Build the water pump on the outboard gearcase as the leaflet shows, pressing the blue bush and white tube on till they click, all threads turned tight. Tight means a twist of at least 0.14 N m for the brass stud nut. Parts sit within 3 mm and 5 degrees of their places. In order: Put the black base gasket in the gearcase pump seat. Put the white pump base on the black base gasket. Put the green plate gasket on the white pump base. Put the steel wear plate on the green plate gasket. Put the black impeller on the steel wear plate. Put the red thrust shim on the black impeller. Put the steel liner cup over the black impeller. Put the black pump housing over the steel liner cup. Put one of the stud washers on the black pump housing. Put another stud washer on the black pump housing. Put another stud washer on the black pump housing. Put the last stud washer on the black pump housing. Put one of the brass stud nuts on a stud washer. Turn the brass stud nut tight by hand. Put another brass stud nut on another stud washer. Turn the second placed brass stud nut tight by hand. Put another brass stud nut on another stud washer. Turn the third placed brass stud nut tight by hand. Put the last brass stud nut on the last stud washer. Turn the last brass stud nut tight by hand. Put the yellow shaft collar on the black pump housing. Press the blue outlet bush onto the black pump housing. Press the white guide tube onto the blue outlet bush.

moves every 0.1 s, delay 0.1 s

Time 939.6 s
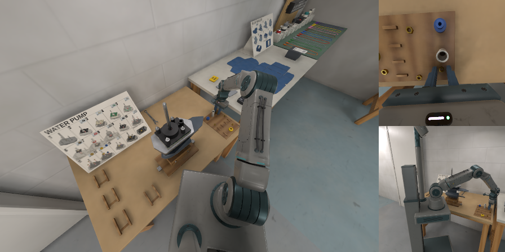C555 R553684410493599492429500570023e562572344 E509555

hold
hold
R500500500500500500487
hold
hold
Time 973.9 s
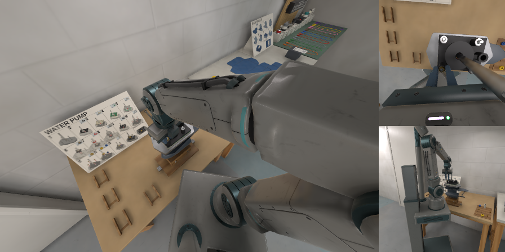C555 R479609310491599506559500581018e542517249 E509555

hold
R501500500500523500491
R501500500500546500500
R500500500500557500500
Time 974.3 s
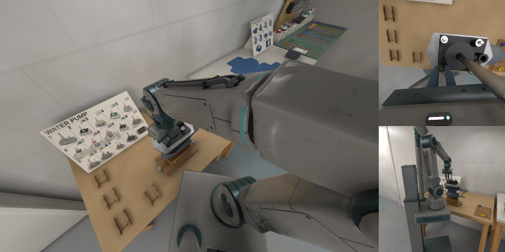C555 R479609310492599507567500575013e541517249 E509555

R500500500500558500500
R500500500500558500497
R500500500500558500497e490500503
R500500500500558500497
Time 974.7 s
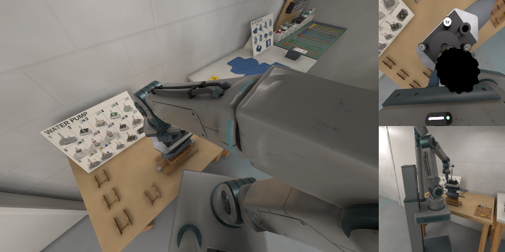C555 R479609310500599511600500501012e539517248 E509555

R500500501500557500497
R500500501500557500497
R501500501500554500497
R501499500500535500497
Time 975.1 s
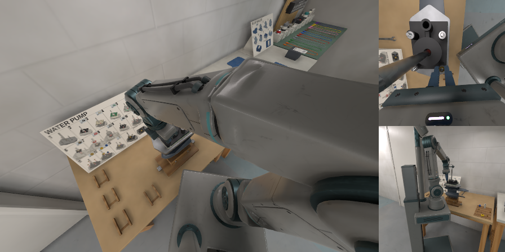C555 R479609311508599508568500427012e536517252 E509555

hold
R501499500
hold
R501499500500496500507
